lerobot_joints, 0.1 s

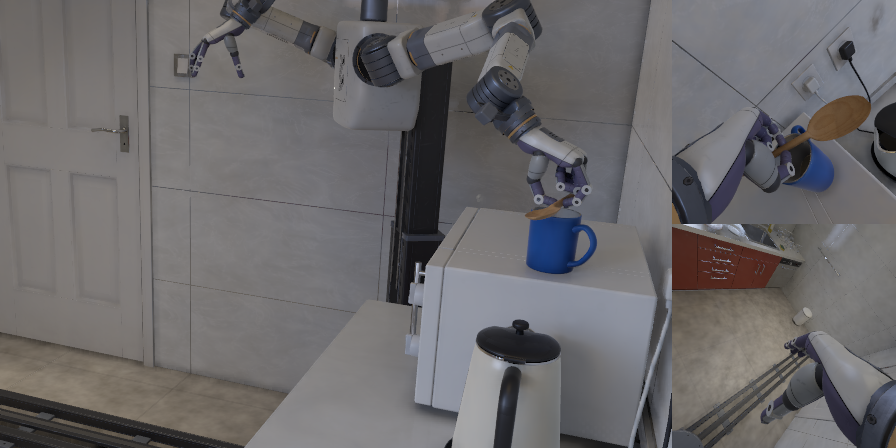R joints 110 22 -83 118 -104 97 -86, 451 0 514, 0 0 -100, 100 0 0, 96, tips 15 -12 123, 21 106 124, 4 106 125, -13 107 122, -28 104 102. L joints 61 130 -97 78 64 -66 101, -64 863 371, -14 12 -98, 73 -66 -18, 2, tips 18 -33 107, 19 -55 108, 6 -45 64, -10 -42 58, -22 -41 52. Torso joints 888. Base. Camera 538 1905 636, -21 -94 -26, -98 20 5
{"right_j1.pos": 110.2, "right_j2.pos": 22.0, "right_j3.pos": -83.3, "right_j4.pos": 118.0, "right_j5.pos": -103.6, "right_j6.pos": 97.4, "right_j7.pos": -85.8, "right_grip.pos": 100, "right_thumb_x.pos": 14.9, "right_thumb_y.pos": -12.0, "right_thumb_z.pos": 123.1, "right_index_x.pos": 21.1, "right_index_y.pos": 105.6, "right_index_z.pos": 124.2, "right_middle_x.pos": 3.9, "right_middle_y.pos": 106.3, "right_middle_z.pos": 125.3, "right_ring_x.pos": -12.6, "right_ring_y.pos": 106.7, "right_ring_z.pos": 121.6, "right_little_x.pos": -28.1, "right_little_y.pos": 104.4, "right_little_z.pos": 102.2, "left_j1.pos": 60.5, "left_j2.pos": 130.2, "left_j3.pos": -97.2, "left_j4.pos": 78.4, "left_j5.pos": 64.2, "left_j6.pos": -66.4, "left_j7.pos": 101.4, "left_grip.pos": 2, "left_thumb_x.pos": 17.5, "left_thumb_y.pos": -33.4, "left_thumb_z.pos": 107.1, "left_index_x.pos": 18.7, "left_index_y.pos": -55.3, "left_index_z.pos": 107.6, "left_middle_x.pos": 6.4, "left_middle_y.pos": -44.7, "left_middle_z.pos": 64.2, "left_ring_x.pos": -10.3, "left_ring_y.pos": -42.0, "left_ring_z.pos": 57.7, "left_little_x.pos": -21.7, "left_little_y.pos": -41.0, "left_little_z.pos": 52.1, "t1.pos": 888.2, "forward.pos": 0.0, "left.pos": 0.0, "turn_left.pos": 0.0}

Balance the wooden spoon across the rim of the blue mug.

{"right_j1.pos": 110.2, "right_j2.pos": 22.0, "right_j3.pos": -83.3, "right_j4.pos": 118.0, "right_j5.pos": -103.6, "right_j6.pos": 97.4, "right_j7.pos": -85.8, "right_grip.pos": 100, "right_thumb_x.pos": 14.9, "right_thumb_y.pos": -12.0, "right_thumb_z.pos": 123.1, "right_index_x.pos": 21.1, "right_index_y.pos": 105.6, "right_index_z.pos": 124.3, "right_middle_x.pos": 3.9, "right_middle_y.pos": 106.3, "right_middle_z.pos": 125.3, "right_ring_x.pos": -12.6, "right_ring_y.pos": 106.7, "right_ring_z.pos": 121.6, "right_little_x.pos": -28.1, "right_little_y.pos": 104.3, "right_little_z.pos": 102.2, "left_j1.pos": 60.8, "left_j2.pos": 129.8, "left_j3.pos": -98.0, "left_j4.pos": 78.4, "left_j5.pos": 63.9, "left_j6.pos": -66.0, "left_j7.pos": 101.9, "left_grip.pos": 0, "left_thumb_x.pos": 17.7, "left_thumb_y.pos": -36.2, "left_thumb_z.pos": 106.0, "left_index_x.pos": 19.5, "left_index_y.pos": -51.0, "left_index_z.pos": 105.1, "left_middle_x.pos": 6.4, "left_middle_y.pos": -44.7, "left_middle_z.pos": 64.1, "left_ring_x.pos": -10.5, "left_ring_y.pos": -42.1, "left_ring_z.pos": 57.6, "left_little_x.pos": -21.1, "left_little_y.pos": -40.2, "left_little_z.pos": 52.6, "t1.pos": 888.3, "forward.pos": 0.1, "left.pos": 0.0, "turn_left.pos": 0.0}
